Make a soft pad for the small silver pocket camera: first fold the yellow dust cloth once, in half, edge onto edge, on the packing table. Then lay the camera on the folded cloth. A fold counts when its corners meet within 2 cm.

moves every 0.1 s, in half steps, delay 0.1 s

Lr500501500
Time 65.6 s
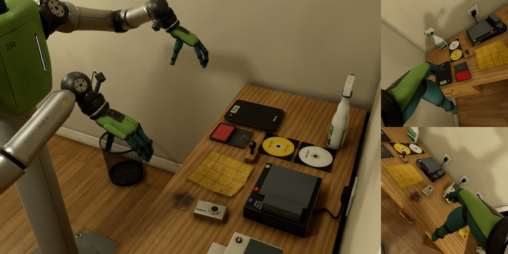C535 R457661458501600500598499482096t515488623i521606624m504606625r487607622l472604602e382645401 L497655577500600499402500518096t515512623i521394624m504394625r487393622l472396602e426640645

R503508501500502500500t500506501i500494501m500494500r500494500l500496502 L500506493500502500500t500494501i500506501m500506500r500506500l500504502
R508522502502504499500t500511501i500489501m500488500r500488500l500491504 L503514479500504500500t500489501i500511501m500512500r500512500l500509504
R513536501503506498500t500511501i500488501m500488500r500488500 L505528461501506502500t500488501i500512501m500512500r500512500
R517542501505508497500t500512500i500488500m500488500r500488500 L504540442501508502500t500487500i500512500m500512500r500512500
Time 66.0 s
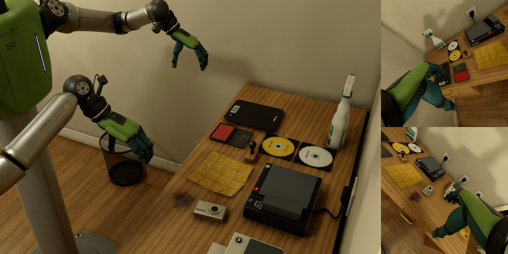C535 R458664458501600501598499480086t515496624i521596626m504598625r488598622l472598605e382646401 L497657574500600500402500520086t515504624i521404626m504403625r487402622l472402605e427642644

R517544501506510498500t500512500i500489500m500488500r500488500l501495503 L507548428499512503500t500488500i500511500m500512500r500512500l501505503
R518544502506510498500t500512500i500489500m500488500r500488500l501490503 L507556421499514503500t500488500i500511500m500512500r500512500l501510503
R518544502505510497500t500502500i500501500m500499500r500494500l500490502 L508558418501514502500t500498500i500500499m500501500r500505500l501510502
R517544503505508497500t500511500i500496500m500498500r500495500l500491501 L508558415501514502500t500489500i500505500m500502500r500504500l500509501
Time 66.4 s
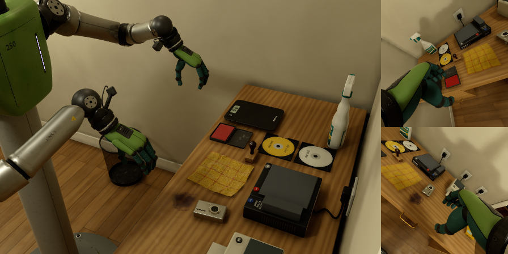C535 R462674459503600505596499473058t515510624i521583626m504583625r488583622l473588609e380651403 L499668558497600500404498529057t515489624i521417626m504417625r488417622l473412609e433650634

R517542503507508496500t500501500m500497500l500498500 L509556417499514503500t500499500i500503500m500503500l500502500
R517544501505510497500t500503500i500496500m500495500r500497500l500497500 L508558418499514503500t500497500i500505500m500505500r500503500l500503500
R517544501505510497500t500501500m500499500 L508558418498514501500t500498500m500501500r500502500
R517544503505508497500t501515498i500493499m500497499 L506558416500512500500t501484497i500508499m500503499
